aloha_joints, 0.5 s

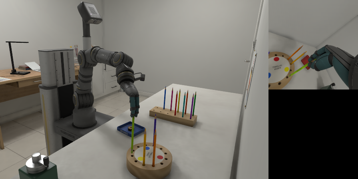R joints 23 13 6 80 -30 45 39, 556 -216 988, 17 -15 -97, 71 -67 22, 0, tips 12 33 104, 20 45 105, 6 47 105. Torso joints 356. Base. Camera 891 -728 1252, -52 80 -28, 83 55 3
[0.404, 0.221, 0.105, 1.388, -0.524, 0.780, 0.683, 0.00, 0.012, 0.033, 0.104, 0.020, 0.045, 0.105, 0.006, 0.047, 0.105, 0.356, 0.000, 0.000, 0.000]

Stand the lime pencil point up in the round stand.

[0.403, 0.222, 0.100, 1.414, -0.535, 0.754, 0.699, 0.00, 0.013, 0.036, 0.103, 0.020, 0.044, 0.105, 0.005, 0.046, 0.105, 0.356, 0.000, 0.000, 0.000]
